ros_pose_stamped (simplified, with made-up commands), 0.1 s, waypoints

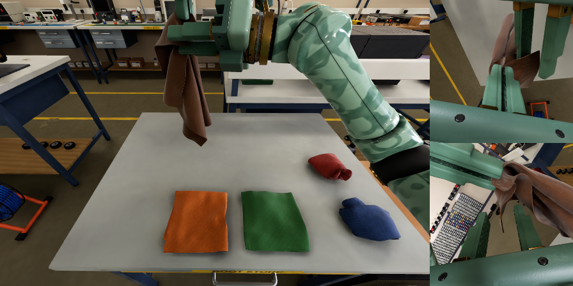R 529 60 1203, 26 96 -6, 71 -23 -67, 32. L 565 53 1245, 25 0 -97, -83 51 -22, 3. Base. Head 0 43. Camera 197 0 1269, 73 0 -68, 0 -100 0
right_pose: {position: {x: 0.5294, y: 0.0595, z: 1.2031}, orientation: {x: -0.697, y: -0.207, z: -0.358, w: 0.585}}
right_gripper: {position: 0.0323}
left_pose: {position: {x: 0.5654, y: 0.0529, z: 1.2448}, orientation: {x: -0.493, y: 0.861, z: -0.065, w: 0.110}}
left_gripper: {position: 0.0028}
base: {forward: 0.0000, left: 0.0000, turn_left: 0.000}
head: {pan: 0.000, tilt: 0.752}

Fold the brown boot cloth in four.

right_pose: {position: {x: 0.5295, y: 0.0586, z: 1.2028}, orientation: {x: -0.697, y: -0.207, z: -0.358, w: 0.585}}
right_gripper: {position: 0.0003}
left_pose: {position: {x: 0.5653, y: 0.0528, z: 1.2450}, orientation: {x: -0.488, y: 0.863, z: -0.065, w: 0.112}}
left_gripper: {position: 0.0000}
base: {forward: -0.0002, left: 0.0001, turn_left: 0.000}
